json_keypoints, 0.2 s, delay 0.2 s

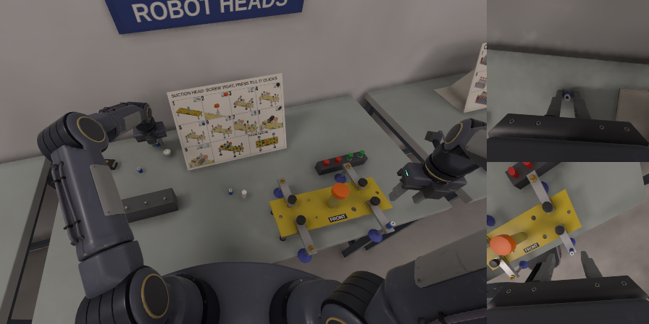R 329 -419 1066, 0 0 -100, -9 -100 0, 50. L 662 385 876, 23 7 -97, 30 -95 0, 22. Base. Head 1 54. Camera 47 2 1596, 59 2 -81, 3 -100 0
{"right": {"points": [329.1, -418.5, 1186.1, 332.7, -384.2, 1066.0, 326.0, -453.8, 1066.2]}, "left": {"points": [633.8, 376.2, 992.6, 668.2, 364.8, 876.3, 655.6, 404.4, 876.2]}, "base": [0.0, 0.0, 0.000], "head": [0.026, 0.938]}

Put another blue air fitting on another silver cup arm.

{"right": {"points": [329.0, -418.6, 1186.1, 332.5, -384.2, 1065.9, 325.9, -453.8, 1066.2]}, "left": {"points": [633.7, 377.2, 992.6, 664.9, 375.9, 876.3, 658.8, 395.2, 876.2]}, "base": [0.0, 0.2, 0.000]}
